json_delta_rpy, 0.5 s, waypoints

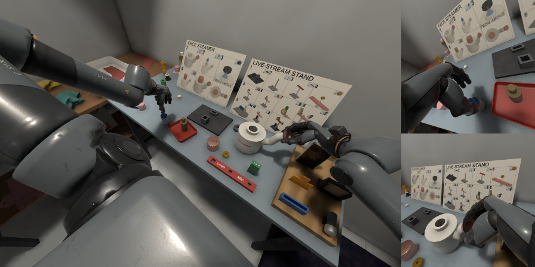R 558 35 962, -15 67 -73, 98 22 0, 26, tips 17 23 123, 25 65 124, 6 66 124, -14 61 121. L 388 538 934, 2 0 -100, -85 -53 -1, 50, tips 17 -14 123, 27 -80 124, 6 -80 124, -13 -40 66. Base. Head 42 50. Camera 107 52 1357, 48 43 -76, 67 -74 0

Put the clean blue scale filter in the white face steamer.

{"right": {"position": {"x": 0.1, "y": -0.3, "z": 1.1}, "grip": 0.11, "thumb": {"thumb_x": 2.9, "thumb_y": 16.4, "thumb_z": -3.3}, "index": {"index_x": -1.0, "index_y": -15.1, "index_z": -4.9}, "middle": {"middle_x": -1.0, "middle_y": -4.7, "middle_z": -1.7}, "ring": {"ring_x": -0.4, "ring_y": -0.1, "ring_z": 0.0}}, "left": {"position": {"x": -6.4, "y": 22.3, "z": -17.3}, "rotation": {"roll": 0.3, "pitch": 0.4, "yaw": 5.4}, "thumb": {"thumb_x": 0.1, "thumb_y": -0.1, "thumb_z": 0.0}, "index": {"index_x": -0.4, "index_y": -0.1, "index_z": 0.0}, "middle": {"middle_x": 0.0, "middle_y": -0.2, "middle_z": 0.0}, "ring": {"ring_x": -0.2, "ring_y": -0.4, "ring_z": -0.3}}, "head": {"pan": -0.2, "tilt": -0.1}}
